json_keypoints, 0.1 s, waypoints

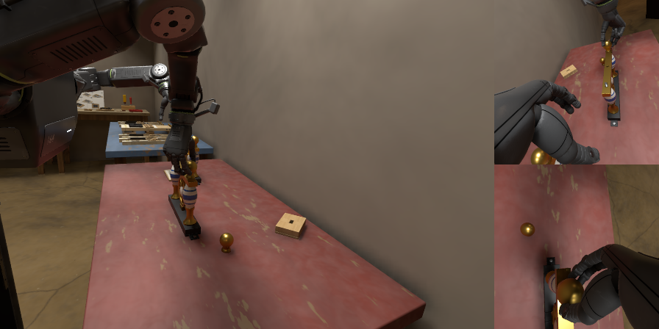R 412 -16 192, 31 42 -85, -49 -69 -52, 30, tips 11 15 104, 20 57 106, 5 57 105, -8 34 53, -18 33 48. L 370 352 277, -22 -20 -95, -66 75 -1, 58, tips 12 -4 104, 20 -74 105, 5 -74 105, -8 -34 56, -18 -33 50. Camera 336 -674 386, 33 91 -27, 94 -32 7
{"right": {"points": [374.7, -66.6, 294.0, 423.8, 1.4, 204.7, 399.4, -33.0, 178.8], "thumb": [11.3, 15.3, 104.2], "index": [20.3, 57.4, 105.6], "middle": [5.2, 57.5, 105.2], "ring": [-8.3, 33.5, 53.5], "little": [-17.9, 33.0, 48.5]}, "left": {"points": [396.5, 376.1, 391.2, 344.1, 380.9, 276.6, 395.8, 322.6, 277.0], "thumb": [12.4, -3.9, 104.1], "index": [19.5, -74.3, 105.5], "middle": [4.9, -74.5, 105.0], "ring": [-8.3, -33.7, 55.5], "little": [-17.9, -33.0, 50.3]}}

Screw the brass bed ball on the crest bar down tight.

{"right": {"points": [354.5, -42.4, 294.6, 423.7, -7.2, 201.3, 397.1, -21.0, 183.0], "thumb": [14.6, 30.1, 101.2], "index": [19.2, 48.4, 102.6], "middle": [5.2, 48.5, 102.1], "ring": [-8.3, 33.5, 51.6], "little": [-17.1, 34.1, 46.7]}, "left": {"points": [397.0, 375.9, 391.2, 343.9, 380.6, 276.8, 395.8, 322.0, 277.1], "thumb": [12.6, -3.9, 104.1], "index": [19.5, -74.1, 105.5], "middle": [4.3, -74.0, 105.2], "ring": [-8.4, -33.8, 53.8], "little": [-17.5, -32.2, 50.4]}}
